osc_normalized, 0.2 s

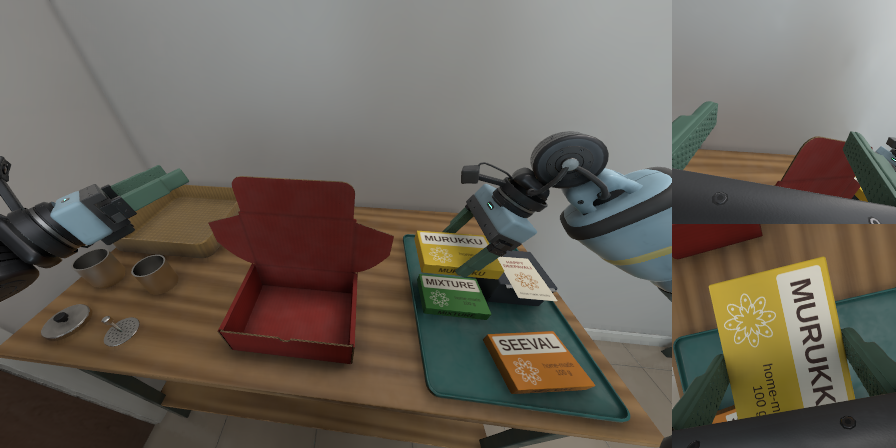R 491 -271 174, 8 37 -92, 98 -20 0, 94. L 542 230 331, 72 -68 12, -68 -68 25, 110. Base. Camera 206 -7 498, 76 -7 -65, -9 -100 0

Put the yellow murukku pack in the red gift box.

[-0.242, 0.131, 0.080, 0.000, 0.000, 0.000, -0.66, 0.000, 0.000, 0.000, 0.000, 0.000, 0.000, -1.00, 0.000, 0.000, 0.000]
